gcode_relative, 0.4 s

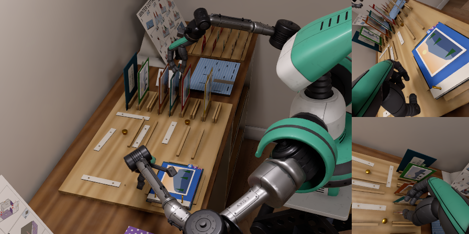R 582 -213 1051, -14 16 -98, 97 -18 -17, 15, tips 15 32 125, 24 62 126, 6 62 125, -10 40 66, -21 39 60. L 502 209 875, 20 4 -98, -20 98 0, 19, tips 17 -23 107, 17 -70 108, 7 -43 74, -10 -40 66, -22 -39 59. Base. Camera -58 1115 1923, 35 -72 -60, -90 -44 0

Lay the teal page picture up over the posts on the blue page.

T1 G91 G1 X30.2 Y-39.0 Z-5.9 A-5.3 B-6.3 C13.5 S15.5
T2 G91 G1 X89.7 Y8.8 Z-16.2 A0.0 B1.8 C-1.0 S18.1
